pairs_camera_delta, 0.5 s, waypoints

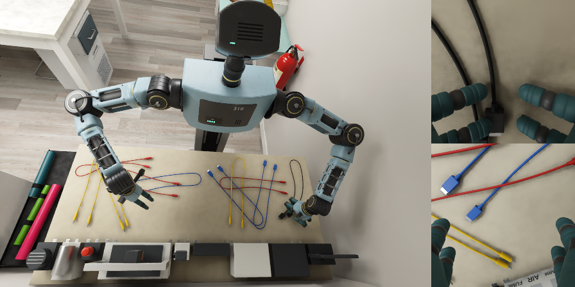R -341 225 836, -13 46 88, 89 44 -10, 112, tips 19 -66 131, 19 66 131, -19 66 131, -19 -66 131. L 393 353 993, -13 46 88, 60 74 -30, 27, tips 19 21 109, 19 -22 109, -19 -18 105, -19 21 109. Base. Camera 984, 13 -45 -88

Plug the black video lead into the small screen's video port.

R: position x=+0 y=+1 z=+0 thumb thumb_x=+0 thumb_y=+0 thumb_z=+0 index index_x=+0 index_y=+0 index_z=+0 middle middle_x=+0 middle_y=+0 middle_z=+0 ring ring_x=+0 ring_y=+0 ring_z=+0 | L: position x=-1 y=+1 z=+4 rotation rx=+0.2 ry=+0.4 rz=-0.2 grip=+1 thumb thumb_x=+0 thumb_y=-1 thumb_z=+0 index index_x=+0 index_y=+0 index_z=+0 middle middle_x=+0 middle_y=-11 middle_z=+11 ring ring_x=+0 ring_y=+0 ring_z=+0 | base forward=+0 left=+0 turn_left=+0.0
